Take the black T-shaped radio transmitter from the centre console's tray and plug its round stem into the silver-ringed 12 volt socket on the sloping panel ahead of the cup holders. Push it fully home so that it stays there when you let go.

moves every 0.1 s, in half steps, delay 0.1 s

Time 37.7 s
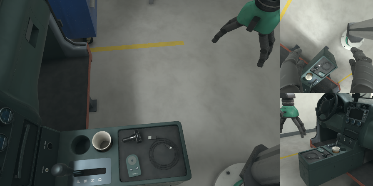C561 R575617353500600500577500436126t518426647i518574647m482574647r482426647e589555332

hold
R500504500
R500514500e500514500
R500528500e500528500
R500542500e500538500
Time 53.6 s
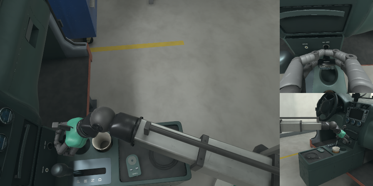C561 R429674297428569494492500600000t518492638i518501635m482529646r482471646e497632292

R490502500500500498500t500496502i500504503m500467488r500532488
R490504500500500498500t500490504i500512506m500476493r500523493
R490504500501500496500t500485505i500520508m500487497r500513497
R490504500t500491504i500513505m500483496r500517496
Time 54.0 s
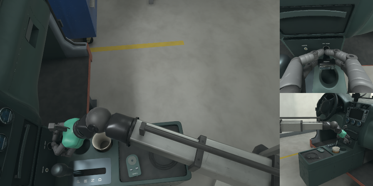C561 R427675297429570494492500600003t518487640i518506638m482530646r482470646e494632292

R492504500498500498500t500511496i500486493m500463485r500537485
R492504498498500498500t500530484i500462474m500446468r500554468
R490504498500500498500t500528483i500464474m500444464r500556464
R490502500500500498500t500514492i500482488m500446467r500554467
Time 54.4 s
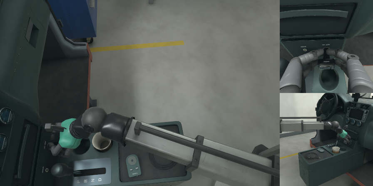C561 R425676297430572494492500600000t518491638i518502636m482530646r482470646e491632292

R490502500500500498500t500507496i500490495m500453475r500547475
R490502500500500498500t500501499i500498500m500460482r500540482
R490504500500500498500t500495502i500506504m500469489r500531489
R490504498501500496500t500489505i500514507m500478494r500522494
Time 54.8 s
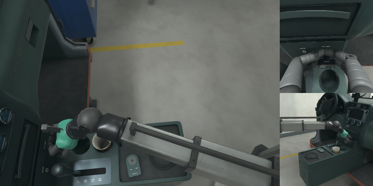C561 R422676297432573494492500600000t518490638i518502636m482530646r482471646e488632292

R490504498t500484506i500521509m500488498r500512498
R490502500500500498500t500501500i500500499m500470490r500530490
R492502500500500498500t500521489i500474483m500453475r500547475
R492504498500500498500t500530483i500462473m500444465r500556465
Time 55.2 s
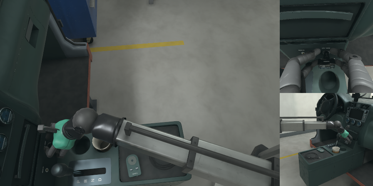C561 R420677297433574494492500600022t518478643i518516643m482530647r482470646e485632292

R492504498500500498500t500519489i500474483m500445465
R494502499500500498500t500510495i500487493m500450472r500550472
Rt500504499i500495499m500458480r500543480
Rt500498501i500503502m500466486r500535486
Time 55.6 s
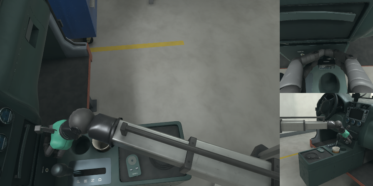C561 R419678296434575495492500600000t518491638i518501635m482529646r482470646e483632292

Rt500492503i500511505m500475492r500525492
Rt500487505i500518508m500484496r500517496
Rt500487505i500517507m500486497r500514497
Rt500486504i500518505m500495499r500505499
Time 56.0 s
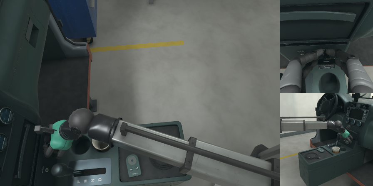C561 R419678296434575495492500600012t518483642i518511641m482530646r482470646e483632292

Rt500484502i500520503m500504500r500496500
Rt500487502i500518502m500507500r500493500
Rt500492501i500511501m500507500r500493500
hold
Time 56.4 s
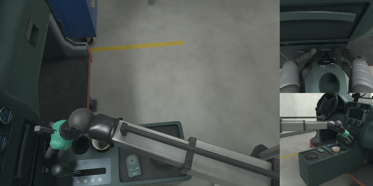C561 R419678296434575495492500600057t518463646i518536647m482535646r482465646e483632292

Rm500502500r500498500
Rt500501500
R504498501i500499500
R510496502500500502500m500499500
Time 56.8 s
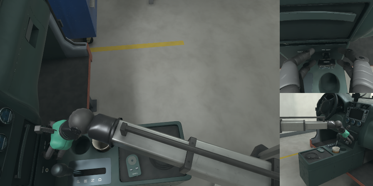C561 R419678296434575495492500600060t518462647i518538647m482538646r482462646e483632292

R516496503499500504500
R520496504499500504500
R522498504
R521500506
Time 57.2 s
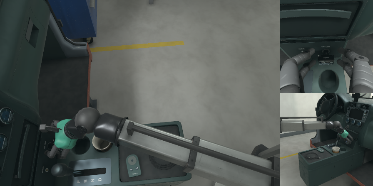C561 R422677297432574494492500600059t518462647i518537647m482537647r482462646e487632292

R517502507500500498500
R513504507501500496500
R507504506
hold
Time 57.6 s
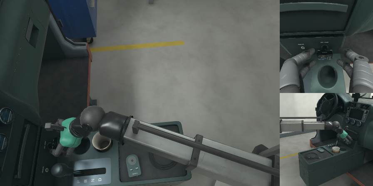C561 R426678298434575495492500600059t518462647i518537647m482537647r482462646e490632293

hold
Rr500502500
Rr500516501
Rr500512503
Rr500513502
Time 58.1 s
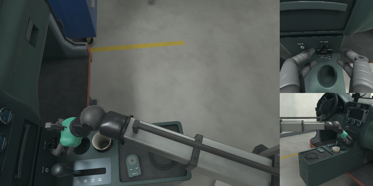C561 R426678299434575495492500600059t518462647i518537647m482537647r482470647e490632294

Rr500515500
Rr500517498
Rr500513498
hold
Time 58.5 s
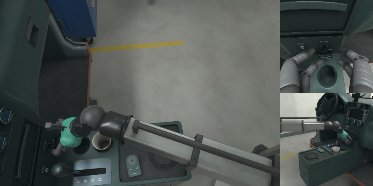C561 R426678299434575495492500600059t518462647i518537647m482537647r482487648e490632294

hold
hold
R496500499
R492502498500500498500
R490502498
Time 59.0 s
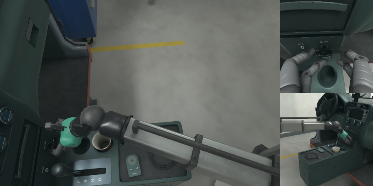C561 R425678299434575495492500600059t518462647i518537647m482537647r482491647e490632293

R492502498
R492502498
R490502498500500498500
R490502500
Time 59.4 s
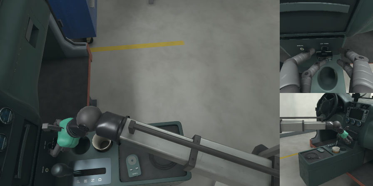C561 R424678298435576495492500600059t518462647i518537647m482537647r482492646e487632293

R487500502
R484500501500500500500r500497503
R482500500r500495504
R479500502r500493505
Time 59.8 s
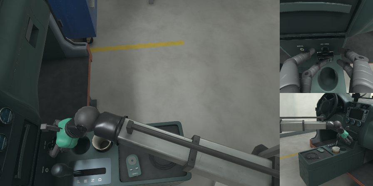C561 R423678298436576494491500600059t518462647i518537647m482537647r482495645e486632293

R475502503r500492505
R471502502r500491505
R469502502502500502500
R469500504
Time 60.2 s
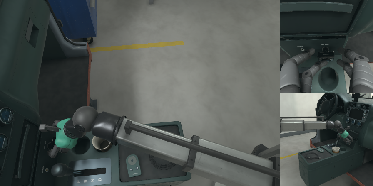C561 R423679297437577494491501600059t518462647i518537647m482537647r482495644e485632293

Rr500492506
Rr500493506
Rr500494505
R473498505r500495505
R480498506r500496505
R493496507501500506500r500498504
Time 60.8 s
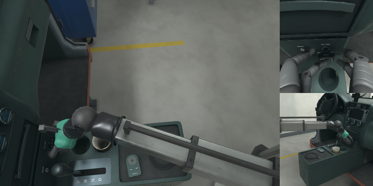C561 R422679297437578494491501600059t518462647i518537647m482537647r482496642e484632293

R507494507500500508500r500499504
R521490508500500508500r500499504
R540482506500500512500r500497504
R556476507499500516500r500498501
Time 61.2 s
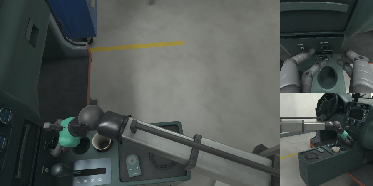C561 R427677299432573494491500600059t518462647i518537647m482537647r482493648e492632294

R566472507498500518500r500499499
R572470508498500520500
R574468509498500520500
R572470508498500518500
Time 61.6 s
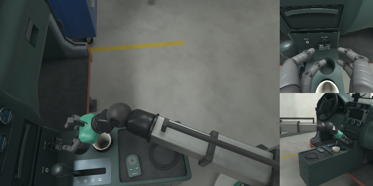C561 R441671300423564493491500600059t518462647i518537647m482537647r482492647e508632295

R560474508499500514500
R546480505500500512500
R530488504500500508500
R518494504499500504500
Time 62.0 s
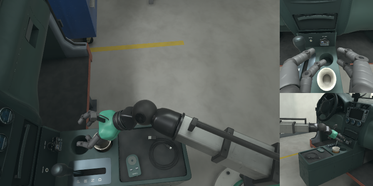C561 R453666302417555493491500600059t518462647i518537647m482537647r482492647e525632295

R506496501
hold
R500500500
hold
Rt500501500r500483501
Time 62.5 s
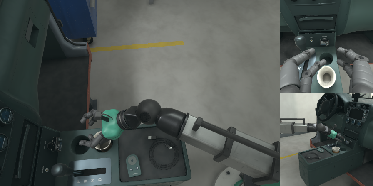C561 R454665302416554492491500600059t518462647i518537647m482537647r482492647e528632296

Rt500497500i500503500m500503500r500468500
hold
hold
hold
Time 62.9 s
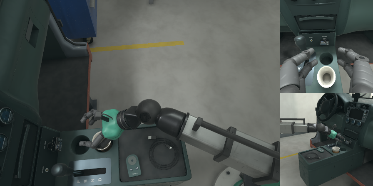C561 R454665302416554493491500600064t518460647i518539647m482539647r482464647e528632296

hold
hold
hold
hold
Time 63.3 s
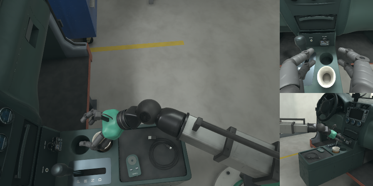C561 R454665302416554492491500600065t518460647i518540647m482540646r482460647e528632296

hold
hold
hold
hold
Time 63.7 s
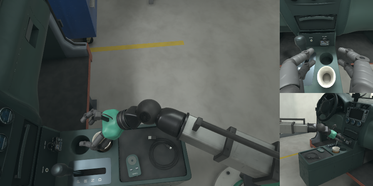C561 R454665302416554492491500600065t518460647i518540647m482540646r482460647e528632296

done
